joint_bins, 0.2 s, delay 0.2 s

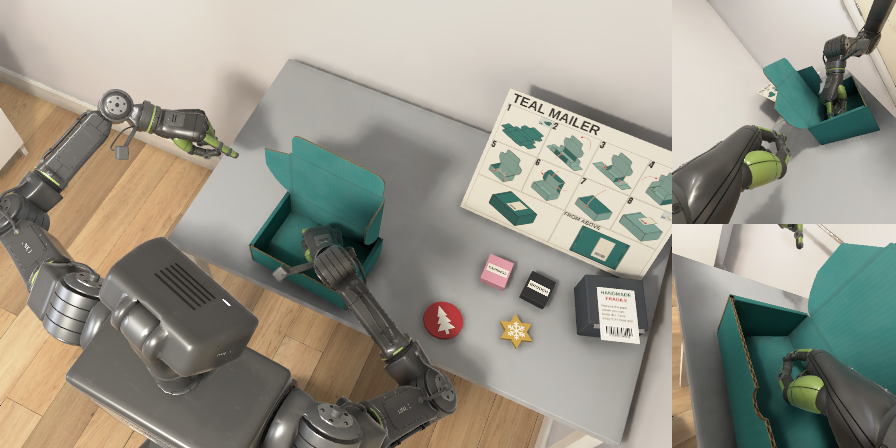R joints 40 23 -59 112 31 -74 27, 430 16 807, 3 4 -100, 76 65 5, 0, tips 33 78 95, 29 111 121, 6 40 64, -10 38 59, -22 37 55. L joints 34 63 -24 88 120 -66 -62, 490 307 930, 18 -39 -90, -40 81 -43, 0, tips 33 -79 95, 28 -106 124, 5 -40 64, -10 -38 59, -22 -37 55. Torso joints 374. Base. Camera -119 -309 2136, 43 22 -88, 47 -88 1

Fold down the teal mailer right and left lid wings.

128 128 128 128 128 128 128 0 128 128 128 128 127 128 128 128 128 128 128 128 128 128 128 149 105 118 101 120 111 116 0 128 128 128 128 128 128 128 128 128 128 128 128 128 128 128 128 128 128 128
